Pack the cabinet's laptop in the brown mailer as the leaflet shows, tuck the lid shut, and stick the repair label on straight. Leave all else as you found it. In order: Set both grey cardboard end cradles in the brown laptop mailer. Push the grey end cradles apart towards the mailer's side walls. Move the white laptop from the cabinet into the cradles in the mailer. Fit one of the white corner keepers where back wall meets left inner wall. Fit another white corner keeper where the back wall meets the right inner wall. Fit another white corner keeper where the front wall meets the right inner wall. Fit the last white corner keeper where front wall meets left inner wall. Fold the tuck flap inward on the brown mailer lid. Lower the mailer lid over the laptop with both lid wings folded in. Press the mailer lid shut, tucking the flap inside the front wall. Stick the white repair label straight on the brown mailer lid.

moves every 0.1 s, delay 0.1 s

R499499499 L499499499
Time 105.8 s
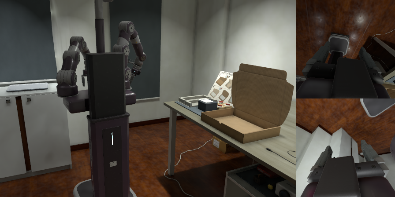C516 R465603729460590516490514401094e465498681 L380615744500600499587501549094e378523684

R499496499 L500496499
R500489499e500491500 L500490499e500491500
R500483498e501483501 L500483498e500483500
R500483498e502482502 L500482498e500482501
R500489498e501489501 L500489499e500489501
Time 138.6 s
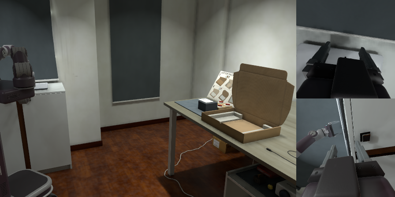C516 R232636762464500593500600500060e268572688 L199627849480583552593500536094e213545758

L495523512500501500500
L500517500495501498500
L506510486490500496500
L510504475487500495500
L511502468486500495500
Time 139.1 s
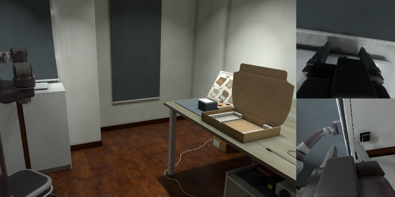C516 R232636763464500593500600500060e268572688 L198637852482587545593500536094e212558761

L513504462486500495500
L514506458486500495500
L514506458488500496500
L514506458490500497500
L513506461493501499500
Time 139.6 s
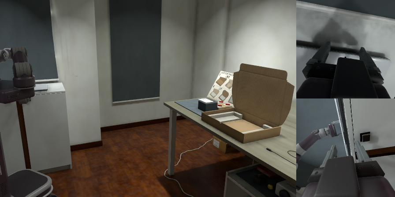C516 R232637763464500593500600500060e268572688 L204637837491596527593499536094e212549760

L511505465494500499500
L511505465
L511505464
L512505463
L511505464
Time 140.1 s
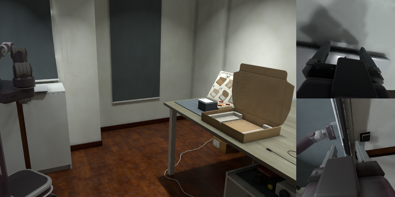C516 R232637763464500593500600500060e268572687 L210637822493597522593498536094e215537754

L509505469
L507502475
L503488486
L498472495
L490464490499501500500
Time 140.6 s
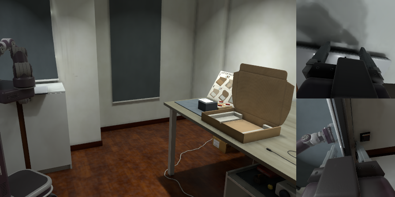C516 R232637763464500593500600500060e268572687 L214636810493598520593499537094e217529750

L484467476498501500500
L481471467498500500500e489474472
L480474463498500500500e489475469
L480475460498500500500e489474469
L480475461498500500500e490474470
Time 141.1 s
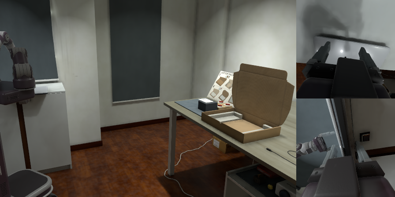C516 R232637762464500593500600500060e268573687 L206620798493598519593499536094e213515736

L480477461497500500500e491477469
Re500501500 L480477461e492478469
L480476460498499500500
L480476460498499500500
L480476461498500500500
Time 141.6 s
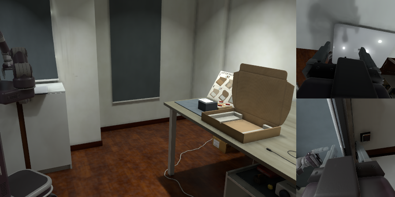C516 R232636763464500593500600500060e268573687 L196606777494598517593499536094e209501718

L480476461497500500500
L480476461
L481478463498500500500
L489486476
hold
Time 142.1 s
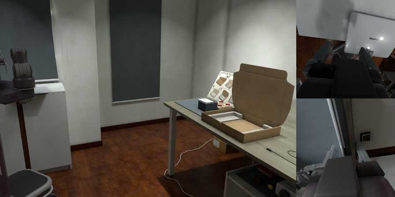C516 R232636763464500593500600500060e268573687 L185594757495599515593499536094e209493698

L500499499
hold
hold
hold
R497500509500499500500
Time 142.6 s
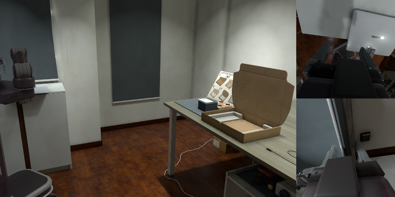C516 R232636763464500593500600500060e268573687 L185593755495599513593500536094e209493697

R495501518499498500500
R497501513
R499500503500500500460
R500499499500500500460
R500499498500500500460
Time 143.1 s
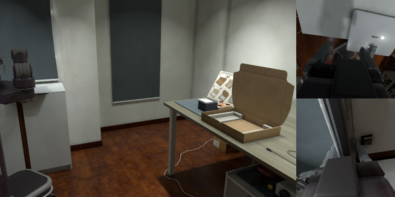C516 R231637768463500593500600500055e269574690 L185593755495599513593500536094e209493697

R501498499500500500471
R501497499500500499500
R500487499503500500500
R501476499506500501500 L502499498
R503465496508499502500 L508499493500499500500
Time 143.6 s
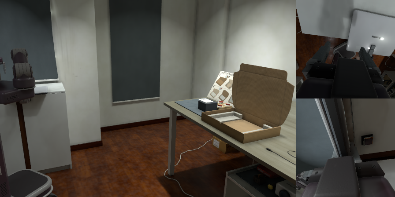C516 R231637767463499593499600500029e269574689 L184593755495599513593500536094e209493697

R506461494 L515500488500498500500
R512463488504500502500 L519500486500497500500
R518469482498501500500 L518501487500497500500
R520473479496500499500 L511501491
R519477481496500499500
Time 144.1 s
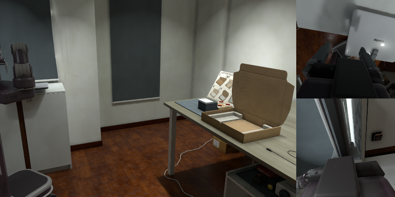C516 R237624761461506592502600495029e273557685 L192594751494599513592501539094e212492692

R511482490500500500500 L501499498
R503487499
Re496506508
hold
hold
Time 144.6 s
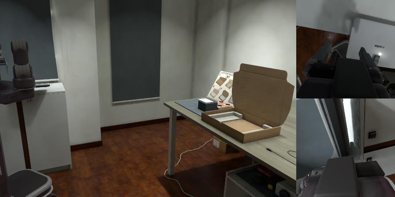C516 R242620756461515591506599486029e277546682 L193594751494599512592500540094e213492692

hold
hold
Re500506501 L501499497e498495505
hold
hold
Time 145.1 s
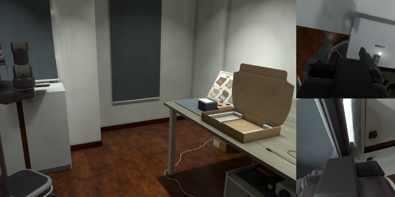C516 R242620756461514591506599487029e277546683 L193594750494599512592500540094e212491692

hold
hold
hold
B503499498
B507497494
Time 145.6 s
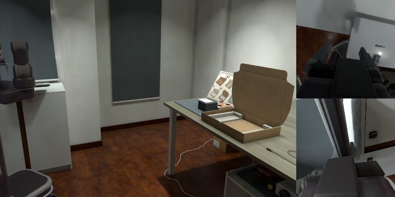C516 R242620756461514591506599487029e277546683 L193594750494599512592500540094e212491693

B511496491
B515495489
B518493487
R500495499506500502500 B522491484
R501495499507500503500 B525490481
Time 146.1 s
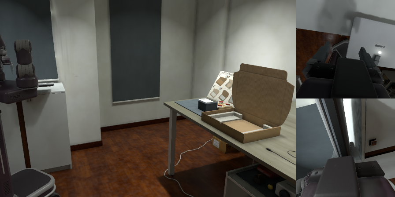C516 R251620761464514592505599487029e283546686 L202594757495599513593500536094e219491698

B529489478
B532488476
B535486473
R500494499506500502500 B538484471
B541483469
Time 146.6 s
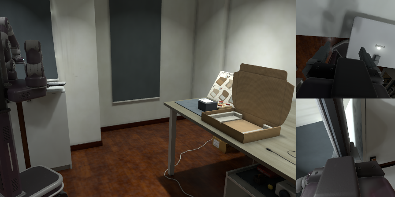C516 R274620772472512595503599488029e300548695 L224594772496599513596500528094e237491712

B544482466
B547481464
B550480462
B552479460
B555478458
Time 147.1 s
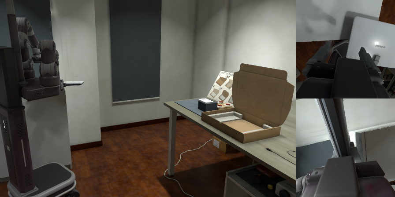C516 R311620784485511598502599489029e326548704 L262594790498599513599500515094e267491729

B556477457
B558475455
B560474454
B563474452
B564474451
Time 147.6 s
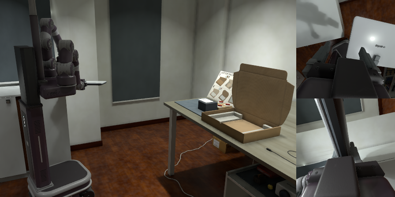C516 R360620792502511599500599489029e362548711 L313594807500599514600500499094e307491746

B565473450
B566472450
B567471449
B569470447
B569471447
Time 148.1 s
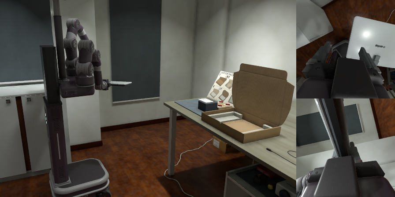C516 R417620792520511597498599489029e403548712 L373594815503599513598500480094e356491756

R500494499505500499500 B569471447
B570470446
B570470446
R501494497 B569471447
R499494497505500498500 B569470447
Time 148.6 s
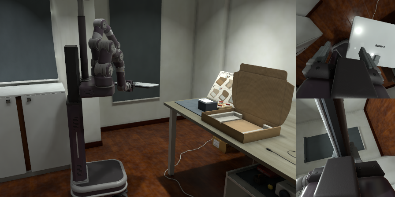C516 R476620779540511591495599490029e446548704 L438594811505599512592500460094e409491757

R499494498 B568471448
B569471447
B567471448
B566472449
B565473450
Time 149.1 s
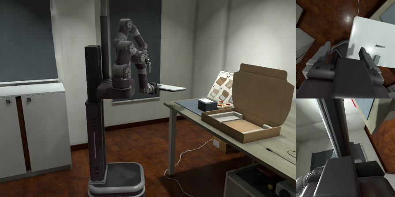C516 R531620755557511581494599492029e487548687 L500594794507599511582500443094e461491747

B564473451
B562473452
B560475454
B559476455
B556477457
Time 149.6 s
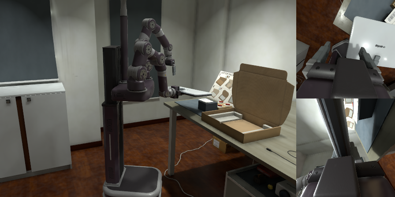C516 R576620724571511569492599493029e520548665 L553594768509599510570500429094e506491729

B553478459
B551479461
B549480463
B547481465
B544482467
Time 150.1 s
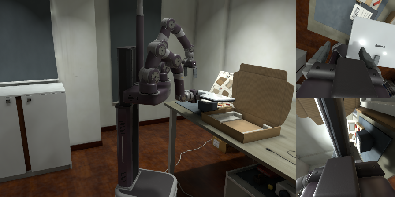C516 R609620692581510558491599494029e544548643 L593594739511599508558500419094e540491707

B541483469
B538485471
B534487474
B531488476
B528489479
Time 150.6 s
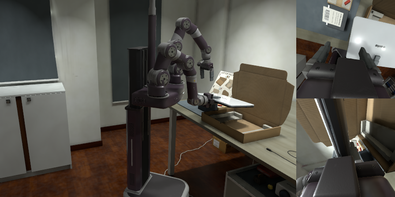C516 R630620665587510548491599495029e560548624 L619594713512599507548500412094e564491688

B525490481
B521492484
B517493487
B514495490
B510496492
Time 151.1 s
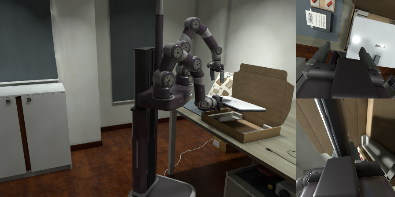C516 R641620648590511542490599496029e568548611 L633594697512599506542500409094e576491676

B506498495
hold
hold
hold
hold
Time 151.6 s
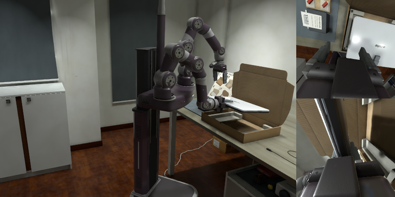C516 R643620644591511541490599496029e570548609 L636594693512599506541500409094e579491673

hold
R503507498499501501500
R508518498495501506500
R510522498494501509500
R510517498495501508500
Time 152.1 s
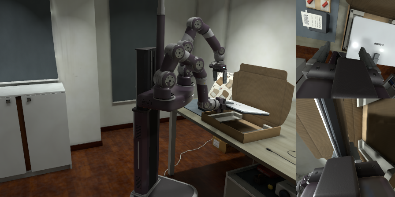C516 R645625644590520539483598490029e572549609 L636594693512599506541500409094e579491673

R504508498497501503500
R499498499
hold
hold
hold
